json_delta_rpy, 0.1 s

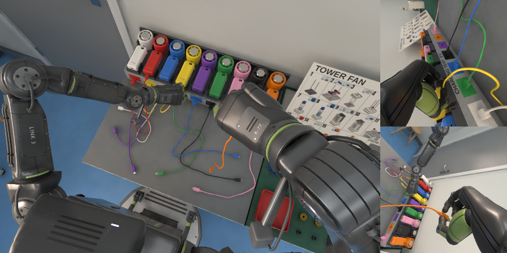R 345 -171 545, 52 -10 -85, 21 98 1, 1, tips 18 35 107, 19 57 108, 7 45 63, -10 43 56, -22 42 51. L 559 54 93, 77 1 -63, 0 100 1, 0, tips 18 -38 105, 19 -52 107, 7 -45 62, -10 -42 56, -22 -42 51. Base. Camera 167 -133 951, 30 10 -95, 35 -94 1

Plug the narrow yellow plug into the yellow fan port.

{"left": {"thumb": {"thumb_x": 0.0, "thumb_y": 8.9, "thumb_z": 4.1}, "index": {"index_x": -1.0, "index_y": -11.0, "index_z": 4.2}, "middle": {"middle_x": 0.0, "middle_y": 1.0, "middle_z": 4.0}, "ring": {"ring_x": 0.0, "ring_y": 1.0, "ring_z": 1.0}, "little": {"little_x": -0.6, "little_y": 0.1, "little_z": 1.4}}}
